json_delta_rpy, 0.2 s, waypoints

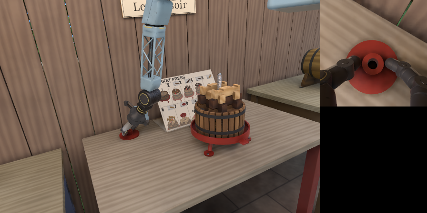R 863 -119 32, 64 -3 -77, -1 -100 3, 44, tips 0 -36 176, 30 124 157, 0 32 178, -30 125 157. Camera 120 602 525, 55 -76 -34, -83 -55 -9

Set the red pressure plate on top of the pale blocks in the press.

{"arm": {"position": {"x": -0.2, "y": -0.1, "z": -0.3}, "rotation": {"roll": -0.1, "pitch": -0.1, "yaw": 0.4}, "grip": 0.20, "thumb": {"thumb_x": 0.0, "thumb_y": 8.2, "thumb_z": -1.5}, "index": {"index_x": 0.0, "index_y": -2.5, "index_z": 2.5}, "middle": {"middle_x": 0.0, "middle_y": -12.0, "middle_z": -3.5}, "ring": {"ring_x": 0.0, "ring_y": -3.0, "ring_z": 2.5}}}
